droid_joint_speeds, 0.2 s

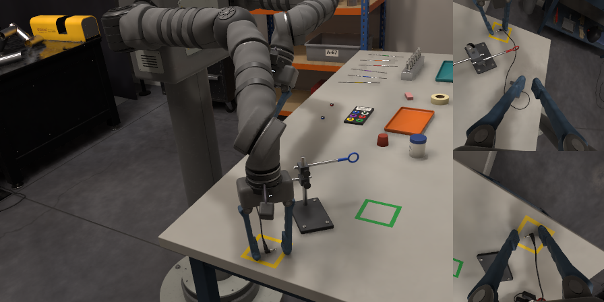R joints 94 -4 117 63 50 81 -32, 611 -482 16, 0 0 -100, -72 -69 0, 45. L joints 88 -1 -90 82 -99 65 -18, 457 -269 152, -8 -59 -81, -98 -11 18, 16. Camera 1012 -1061 617, -56 68 -47, 80 58 -12

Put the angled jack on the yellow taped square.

[0.05, -0.02, -0.02, 0.03, -0.04, 0.04, -0.02, 0.63, 0.00, 0.01, 0.00, 0.01, 0.00, 0.00, 0.01, 0.87]
